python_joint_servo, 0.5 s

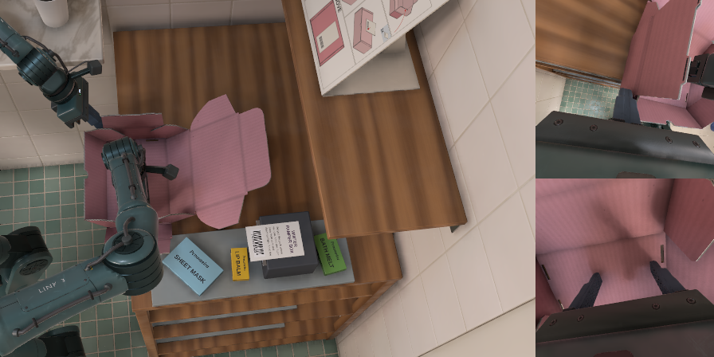R joints 86 -1 -119 79 82 -62 101, 450 41 776, 15 -4 -99, -27 -96 0, 85. L joints 86 67 -118 122 52 -36 58, 418 215 826, 40 -33 -86, -30 -93 22, 0. Torso joints 384. Base. Camera 315 -525 2156, 27 32 -91, 90 -43 11
right.servo_j([1.502, -0.017, -2.082, 1.379, 1.430, -1.078, 1.766])
right.gripper.move(0.085)
left.servo_j([1.504, 1.163, -2.068, 2.133, 0.910, -0.634, 1.012])
left.gripper.move(0.000)
torso.move(0.384)
base.move(0.000, 0.000, 0.000)

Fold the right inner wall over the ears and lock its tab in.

right.servo_j([1.485, -0.013, -2.093, 1.378, 1.419, -1.057, 1.762])
left.servo_j([1.297, 1.188, -2.048, 2.072, 0.413, -0.631, 1.272])
torso.move(0.383)
base.move(0.000, 0.000, -0.001)
